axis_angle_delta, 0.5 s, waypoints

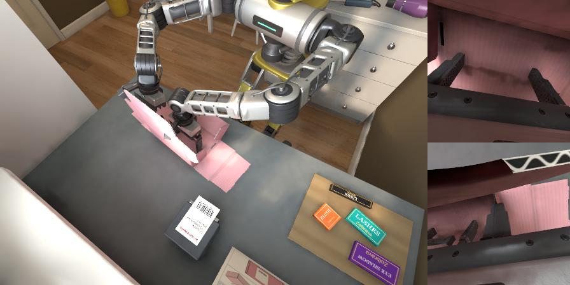R 546 -151 843, 28 2 -96, 6 -100 0, 0. L 500 -19 776, 8 1 -100, 5 -100 0, 109. Base. Camera 695 361 1459, -32 -38 -87, -70 71 -5

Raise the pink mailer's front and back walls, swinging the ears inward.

right position: 0.3 -0.2 -1.2; rotation: -0.57 0.81 -0.14 0.5; gripper: 0.0
left position: -1.9 1.7 6.8; rotation: 0.02 0.06 1.00 13.5; gripper: 3.1
base: 0.0 0.0 0.0
